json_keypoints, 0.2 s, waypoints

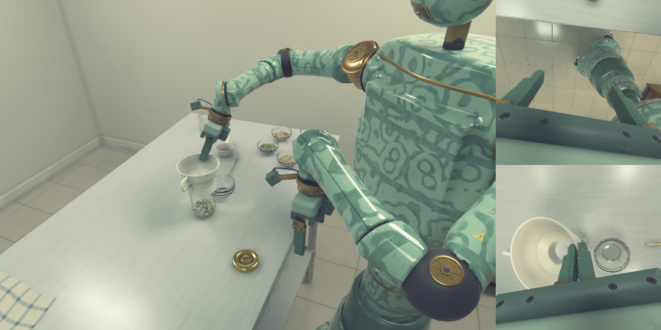R 467 -404 174, 44 -1 -90, -49 -84 -23, 4. L 344 32 188, 0 -1 -100, -79 -61 1, 102. Camera 653 512 729, -28 -79 -54, -93 36 -4
{"right": {"points": [413.9, -403.1, 281.4, 473.1, -394.4, 176.7, 461.5, -414.4, 171.2]}, "left": {"points": [344.0, 32.5, 308.3, 295.3, -5.6, 188.8, 391.8, 69.0, 187.9]}}

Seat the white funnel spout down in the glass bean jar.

{"right": {"points": [414.2, -403.4, 281.8, 481.3, -381.2, 180.9, 454.1, -428.0, 167.9]}, "left": {"points": [344.0, 32.3, 308.3, 295.4, -5.6, 188.7, 391.8, 69.0, 188.0]}}
